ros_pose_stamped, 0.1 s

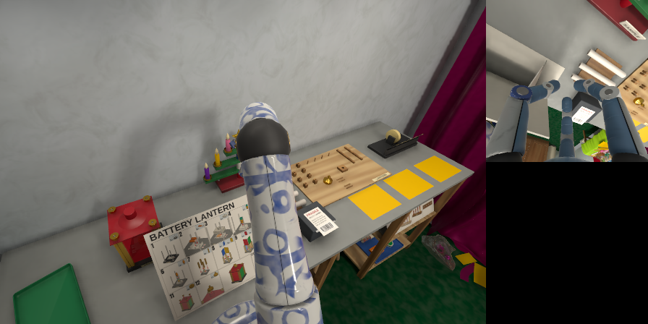R 573 -211 239, -1 0 -100, 4 -100 0, 26, tips 0 -21 146, 18 11 147, -18 11 146. Base. Camera 16 113 857, 68 -34 -65, -45 -89 0
pose: {position: {x: 0.5727, y: -0.2111, z: 0.2391}, orientation: {x: -1.000, y: -0.018, z: 0.005, w: 0.002}}
gripper: {position: 0.0264}
thumb: {thumb_x: 0.0000, thumb_y: -0.0214, thumb_z: 0.1464}
index: {index_x: 0.0182, index_y: 0.0107, index_z: 0.1467}
middle: {middle_x: -0.0182, middle_y: 0.0105, middle_z: 0.1464}
base: {forward: 0.0000, left: 0.0000, turn_left: 0.000}

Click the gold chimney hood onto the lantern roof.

pose: {position: {x: 0.5729, y: -0.2632, z: 0.2267}, orientation: {x: -0.999, y: -0.051, z: 0.004, w: 0.001}}
gripper: {position: 0.0268}
thumb: {thumb_x: 0.0000, thumb_y: -0.0215, thumb_z: 0.1464}
index: {index_x: 0.0189, index_y: 0.0102, index_z: 0.1463}
middle: {middle_x: -0.0185, middle_y: 0.0106, middle_z: 0.1466}
base: {forward: 0.0000, left: 0.0001, turn_left: 0.000}
